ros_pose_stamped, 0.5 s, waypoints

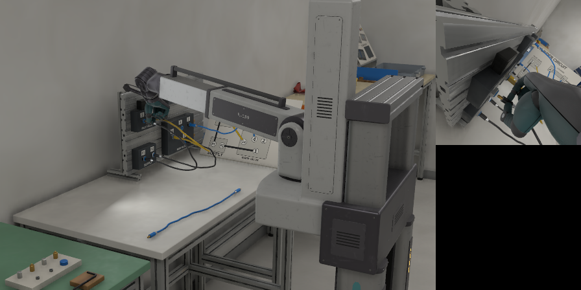R 763 -273 222, 13 2 -99, 10 -100 0, 0, tips 18 38 104, 20 57 104, 7 33 70, -8 29 64, -17 31 57. Base. Camera -550 1724 809, 44 -86 -27, -89 -46 0
pose: {position: {x: 0.7626, y: -0.2733, z: 0.2219}, orientation: {x: -0.997, y: -0.048, z: -0.067, w: 0.005}}
gripper: {position: 0.0000}
thumb: {thumb_x: 0.0175, thumb_y: 0.0382, thumb_z: 0.1039}
index: {index_x: 0.0197, index_y: 0.0573, index_z: 0.1042}
middle: {middle_x: 0.0068, middle_y: 0.0327, middle_z: 0.0698}
ring: {ring_x: -0.0076, ring_y: 0.0289, ring_z: 0.0642}
little: {little_x: -0.0171, little_y: 0.0311, little_z: 0.0566}
base: {forward: 0.0000, left: 0.0000, turn_left: 0.000}

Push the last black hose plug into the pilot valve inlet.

pose: {position: {x: 0.7624, y: -0.2726, z: 0.2233}, orientation: {x: -0.998, y: -0.027, z: -0.055, w: 0.002}}
gripper: {position: 0.0004}
thumb: {thumb_x: 0.0207, thumb_y: 0.0564, thumb_z: 0.0897}
index: {index_x: 0.0220, index_y: 0.0421, index_z: 0.0939}
middle: {middle_x: 0.0068, middle_y: 0.0330, middle_z: 0.0693}
ring: {ring_x: -0.0078, ring_y: 0.0292, ring_z: 0.0632}
little: {little_x: -0.0166, little_y: 0.0311, little_z: 0.0573}
base: {forward: 0.0001, left: 0.0000, turn_left: 0.000}
